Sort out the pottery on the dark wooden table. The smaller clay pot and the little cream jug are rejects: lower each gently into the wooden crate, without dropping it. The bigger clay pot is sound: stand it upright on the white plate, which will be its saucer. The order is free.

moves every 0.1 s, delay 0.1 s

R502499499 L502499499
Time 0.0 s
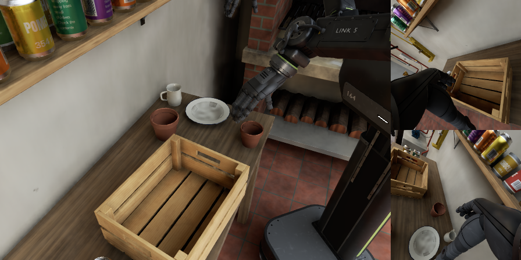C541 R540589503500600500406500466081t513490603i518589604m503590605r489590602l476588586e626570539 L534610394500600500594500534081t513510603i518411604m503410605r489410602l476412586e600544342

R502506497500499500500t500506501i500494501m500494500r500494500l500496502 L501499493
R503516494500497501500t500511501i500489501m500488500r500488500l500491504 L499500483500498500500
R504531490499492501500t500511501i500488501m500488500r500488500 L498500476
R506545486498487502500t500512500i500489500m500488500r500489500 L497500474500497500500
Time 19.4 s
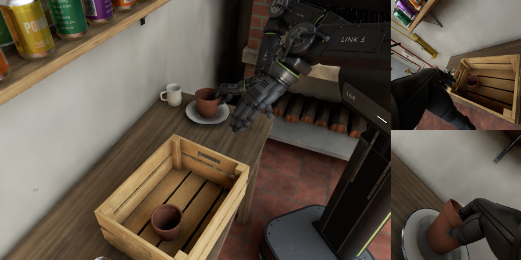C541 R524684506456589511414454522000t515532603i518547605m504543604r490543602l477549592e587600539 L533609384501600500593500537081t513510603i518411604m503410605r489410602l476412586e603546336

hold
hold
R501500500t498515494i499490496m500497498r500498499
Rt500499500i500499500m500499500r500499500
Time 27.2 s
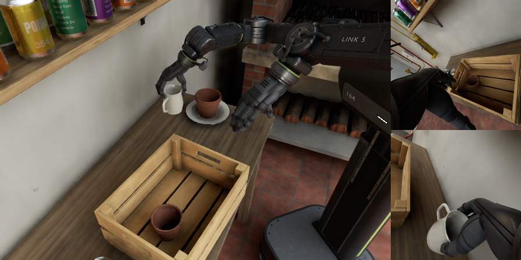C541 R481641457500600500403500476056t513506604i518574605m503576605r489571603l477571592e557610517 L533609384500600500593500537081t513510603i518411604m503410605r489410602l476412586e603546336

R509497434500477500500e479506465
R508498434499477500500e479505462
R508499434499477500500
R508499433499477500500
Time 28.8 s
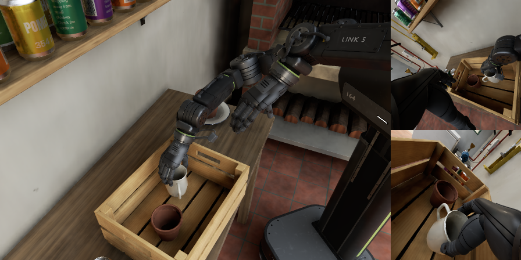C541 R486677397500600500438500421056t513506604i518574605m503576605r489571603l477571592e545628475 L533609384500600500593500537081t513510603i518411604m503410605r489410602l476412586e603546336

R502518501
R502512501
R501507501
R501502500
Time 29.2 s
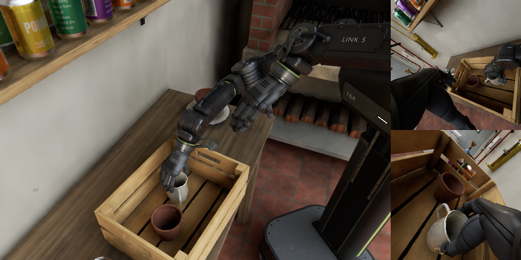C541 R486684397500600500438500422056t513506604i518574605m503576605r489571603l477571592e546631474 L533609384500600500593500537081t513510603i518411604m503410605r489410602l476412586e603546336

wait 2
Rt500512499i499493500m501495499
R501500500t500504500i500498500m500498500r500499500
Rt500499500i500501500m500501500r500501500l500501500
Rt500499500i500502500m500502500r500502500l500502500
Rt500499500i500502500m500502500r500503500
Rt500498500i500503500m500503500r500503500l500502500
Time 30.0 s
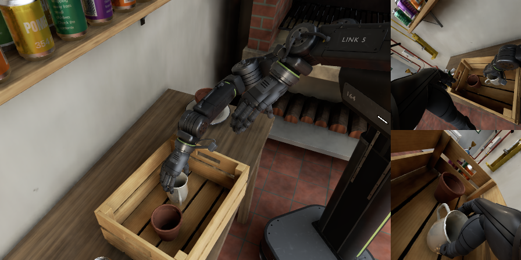C541 R486684397500600500438500422061t513503604i518576605m503577605r489572603l477573592e546631474 L533609384500600500593500537081t513510603i518411604m503410605r489410602l476412586e603546336

Rt500494500i500506500m500506500r500508500l500504499
Rt500487499i500508500m500511500r500511500l500511496
Rt500489499i500509499m500509500r500513500l500511496
Rt500494500i500506500m500505500
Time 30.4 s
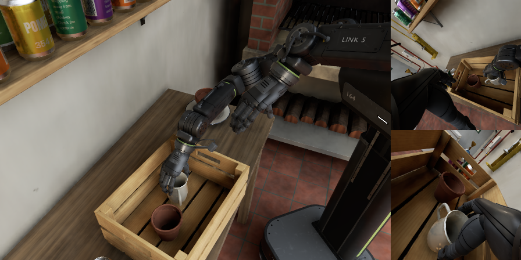C541 R486685397500600500438500422081t513492604i518585605m503587605r489583603l477582589e546631474 L533609384500600500593500537081t513510603i518411604m503410605r489410602l476412586e603546336

Rl499505498
hold
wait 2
R501498500
R501489500i499500500
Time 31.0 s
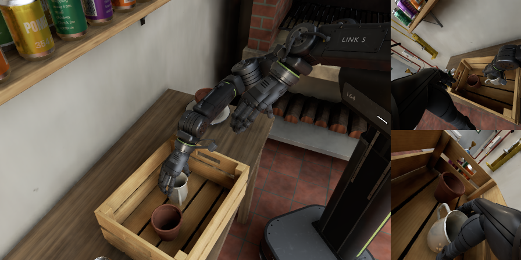C541 R486684397500600500438500422081t513491604i518588605m503588605r489588603l476586587e546631474 L533609384500600500593500537081t513510603i518411604m503410605r489410602l476412586e603546336

R501478500
R502463500
R502452500
R502443501e490475506
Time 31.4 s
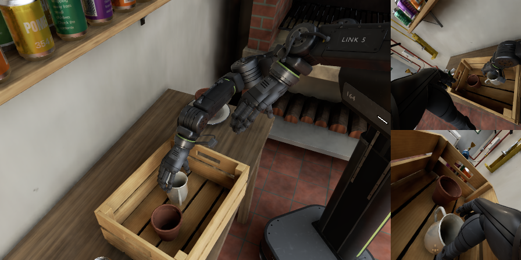C541 R486678397500600500438500422081t513492604i517588605m503588605r489588603l476586587e545629475 L533609384500600500593500537081t513510603i518411604m503410605r489410602l476412586e603546336

R503439501
R510439505
R520444510
R530456517
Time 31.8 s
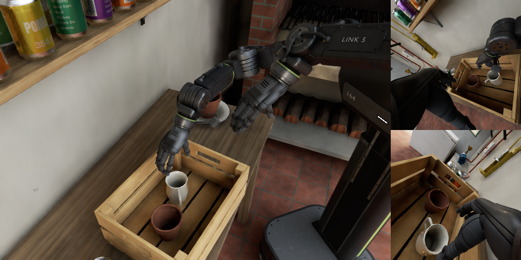C541 R487656398499600500438500422081t513491604i517588605m503588605r489588603l476586587e542619480 L533609384501600500593500537081t513510603i518411604m503410605r489410602l476412586e603546336

R537470521
R534482519
R526489514
R516495508
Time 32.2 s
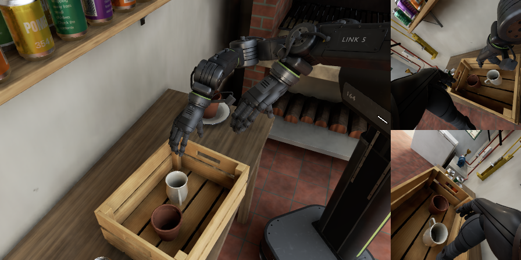C541 R498646404499600500438499422081t513491604i517588605m503588605r489588603l476586587e544617489 L533609384500600500593500537081t513510603i518411604m503410605r489410602l476412586e603546336

hold
hold
hold
hold
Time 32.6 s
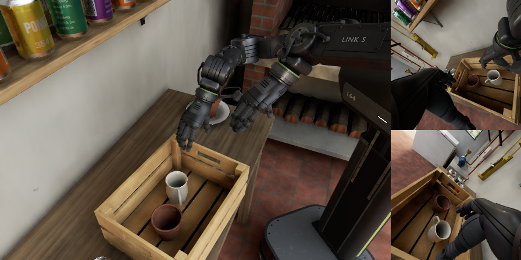C541 R501645406500600500438500422081t513491604i517588605m503588605r489588603l476586587e545617492 L533609384501600500593500537081t513510603i518411604m503410605r489410602l476412586e603546336

hold
hold
hold
hold
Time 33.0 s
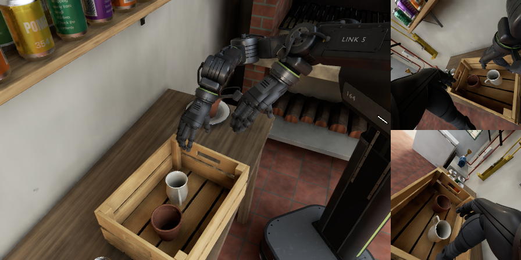C541 R501645406500600500438500422081t513491604i517588605m503588605r489588603l476586587e545617492 L533609384500600500593500537081t513510603i518411604m503410605r489410602l476412586e603546336

hold
hold
hold
hold
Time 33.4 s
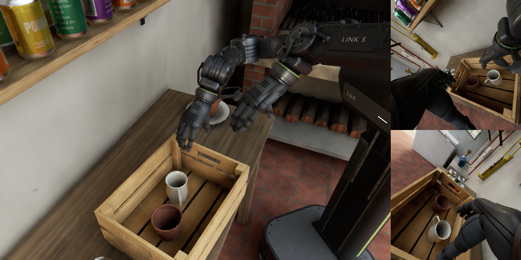C541 R501645406500600500438500422081t513491604i517588605m503588605r489588603l476586587e545617492 L533609384500600500593500537081t513510603i518411604m503410605r489410602l476412586e603546336

done
